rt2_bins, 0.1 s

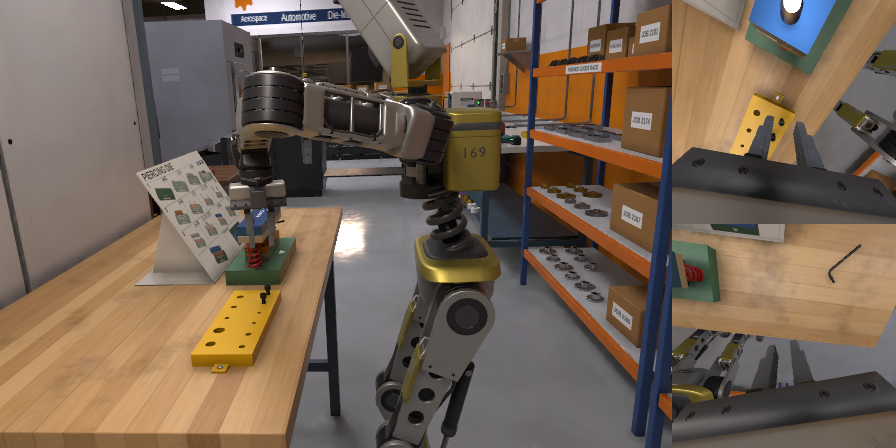R 337 -385 1083, 0 0 -100, 34 -94 0, 18. L 372 140 987, 0 0 -100, -97 -24 0, 29. Base. Camera 133 1147 1283, 8 -96 -25, -100 -7 -4

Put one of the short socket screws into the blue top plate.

0 128 128 128 128 128 128 212 126 141 119 128 128 129 188 128 128 128
